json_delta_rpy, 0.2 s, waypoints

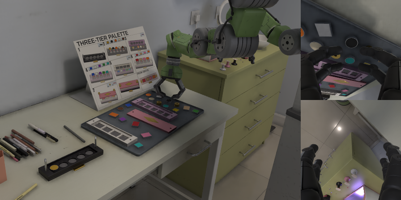R 436 -260 183, 0 0 -100, 60 80 0, 126, tips 18 -74 147, 18 74 147, -18 74 147, -18 -74 147. L 509 69 32, -17 21 -96, -78 -62 0, 29, tips 18 23 131, 18 -23 131, -18 -23 131, -18 23 131. Base. Camera -502 1012 695, 69 -57 -44, -61 -79 6

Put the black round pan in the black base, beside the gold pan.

{"right": {"position": {"x": 0.0, "y": -0.1, "z": -0.1}}, "left": {"position": {"x": -0.4, "y": -0.1, "z": -14.1}, "rotation": {"roll": -0.1, "pitch": -0.3, "yaw": -0.1}, "thumb": {"thumb_x": 0.0, "thumb_y": 0.2, "thumb_z": 0.0}, "index": {"index_x": 0.0, "index_y": -0.2, "index_z": -0.1}, "middle": {"middle_x": 0.0, "middle_y": -0.1, "middle_z": -0.1}, "ring": {"ring_x": 0.0, "ring_y": 0.0, "ring_z": -0.1}}}
